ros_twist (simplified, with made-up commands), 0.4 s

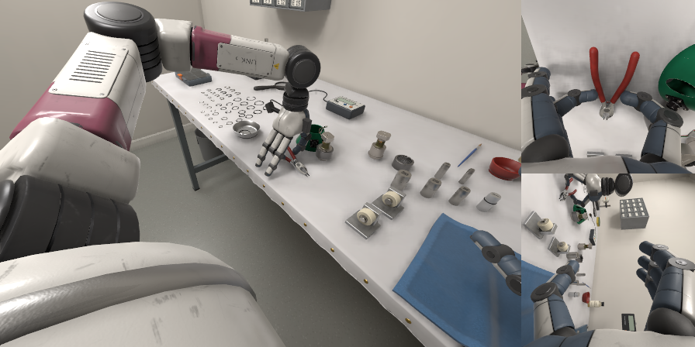R 538 17 199, 48 88 -6, 2 5 100, 90, tips 0 -54 145, 23 53 146, 0 53 147, -23 53 147. L 581 409 17, -2 0 -100, 100 0 -2, 30, tips 0 26 129, 23 -86 141, 0 -22 131, -23 -90 139. Camera 229 67 384, 45 60 -66, 80 -60 0

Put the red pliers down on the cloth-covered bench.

right_twist: {linear: {x: 0.000, y: 0.000, z: 0.000}, angular: {x: 0.00, y: 0.00, z: 0.00}}
right_gripper: {position: 0.090}
right_thumb: {thumb_x: 0.000, thumb_y: 0.000, thumb_z: 0.000}
right_index: {index_x: 0.000, index_y: 0.000, index_z: 0.000}
right_middle: {middle_x: 0.000, middle_y: 0.000, middle_z: 0.000}
right_ring: {ring_x: 0.000, ring_y: 0.000, ring_z: 0.000}
left_twist: {linear: {x: 0.001, y: 0.008, z: -0.035}, angular: {x: 0.00, y: 0.00, z: 0.00}}
left_gripper: {position: 0.015}
left_thumb: {thumb_x: 0.000, thumb_y: 0.000, thumb_z: 0.000}
left_index: {index_x: 0.000, index_y: 0.000, index_z: 0.000}
left_middle: {middle_x: 0.000, middle_y: 0.000, middle_z: 0.000}
left_ring: {ring_x: 0.000, ring_y: 0.000, ring_z: 0.000}
